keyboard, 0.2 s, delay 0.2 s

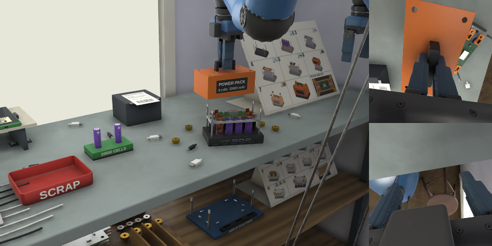R 541 228 1190, 0 100 0, 80 0 60, 94. L 114 225 1054, 0 100 0, 42 0 -91, 13. Base. Camera 417, 0 36 93, 100 0 0

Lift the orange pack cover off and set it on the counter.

L> a5 f41 w19 q3 x6
